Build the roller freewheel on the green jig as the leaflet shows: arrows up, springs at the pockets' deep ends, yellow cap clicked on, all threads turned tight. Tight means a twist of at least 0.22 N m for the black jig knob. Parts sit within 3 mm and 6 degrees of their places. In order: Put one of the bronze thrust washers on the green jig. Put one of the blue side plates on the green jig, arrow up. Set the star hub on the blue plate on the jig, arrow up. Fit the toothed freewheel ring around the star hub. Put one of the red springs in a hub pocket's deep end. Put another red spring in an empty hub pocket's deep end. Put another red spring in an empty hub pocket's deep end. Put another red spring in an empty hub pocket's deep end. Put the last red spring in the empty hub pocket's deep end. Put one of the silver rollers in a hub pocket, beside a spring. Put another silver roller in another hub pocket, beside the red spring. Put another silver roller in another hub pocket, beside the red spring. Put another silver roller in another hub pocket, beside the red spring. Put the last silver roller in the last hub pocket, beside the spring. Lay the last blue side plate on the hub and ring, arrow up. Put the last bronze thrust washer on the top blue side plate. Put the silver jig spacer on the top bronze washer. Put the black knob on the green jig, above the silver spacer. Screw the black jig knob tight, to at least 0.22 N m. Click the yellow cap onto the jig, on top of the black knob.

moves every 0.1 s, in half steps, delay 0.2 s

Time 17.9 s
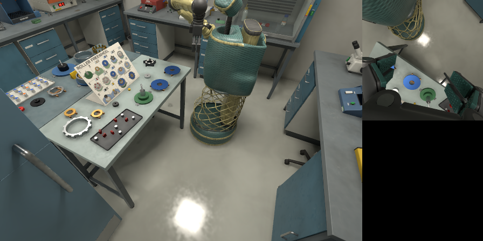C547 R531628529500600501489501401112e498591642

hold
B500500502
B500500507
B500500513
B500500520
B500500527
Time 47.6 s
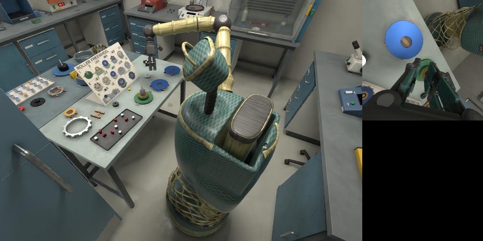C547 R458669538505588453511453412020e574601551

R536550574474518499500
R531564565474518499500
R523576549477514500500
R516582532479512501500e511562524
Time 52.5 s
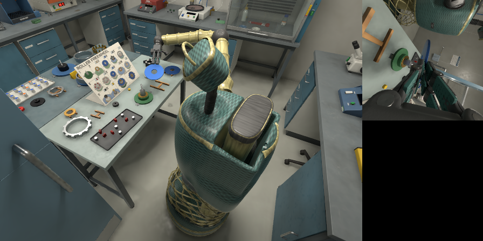C547 R459665545494529404498404471006e577625563

R434498422481492501500e428504502
R439514425481490501500e426512502
R447532434483492500500
R465552458487494499500
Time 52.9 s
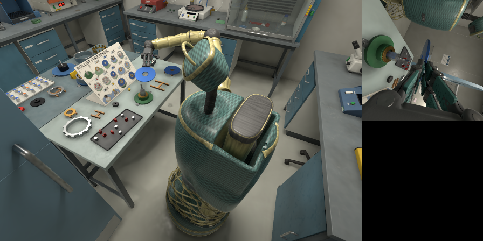C547 R445663528500516401500401484006e562624563

R484566480491496499500
R496572495
R500568500498500501500
R500552500
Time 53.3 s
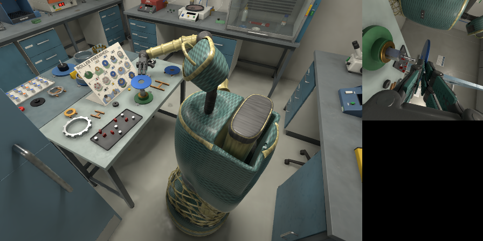C547 R438675520505508400500400492006e549629564

R499532498
R501516497
hold
hold
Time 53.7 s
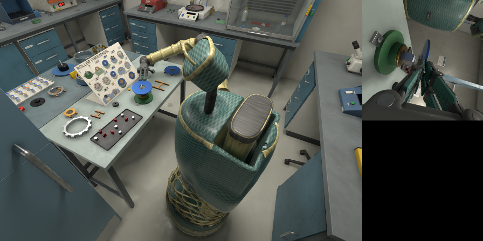C547 R438685520505508400500400492006e547634565

hold
R497510499
R496520500
R496522500496500500500
R497518499
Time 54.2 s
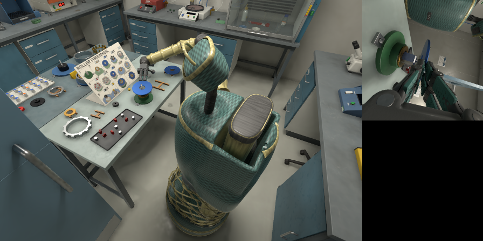C547 R438686520505508400500400492006e546634565

R499516498
R502516499
R502524499
R500532500500500500500
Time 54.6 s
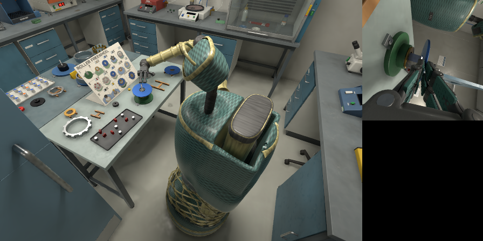C547 R438690520505506400500400494006e544637565

R500532500
R500524500
R500510500
R500502500
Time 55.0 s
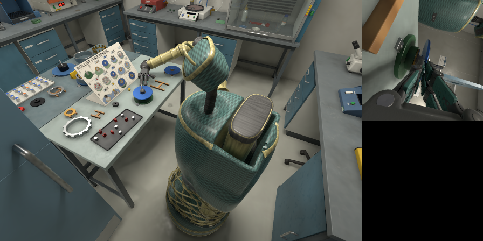C547 R438698520505506400500400494006e543640566

hold
hold
R500504500506500500511
R501508502513500501500
R499508509513500501500
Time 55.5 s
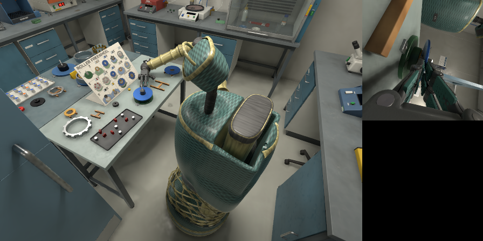C547 R438699520505507400500400493006e543640566

R498504518511500500500
R498496529511500500500
R498484535511500500500
R499468532517500500500
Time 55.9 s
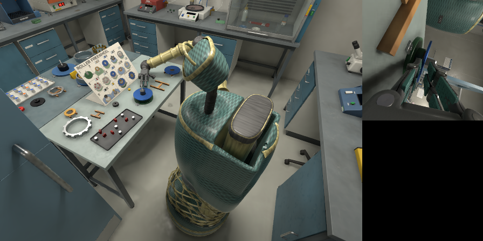C547 R438700523504515401501401485017e543638565

R498460529522500500500
R499458526522500500500
R500464528520502501500
R500470551524504502500
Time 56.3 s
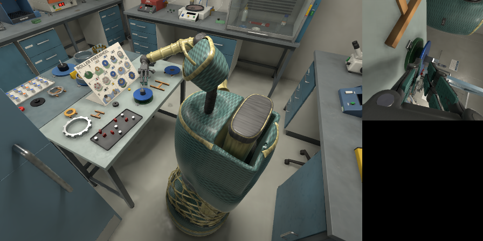C547 R437694530504527404501404473017e544632564

R501478577530504501540
R500484592536504499540
R501490598538504498540e498472488
R500494603539504500540
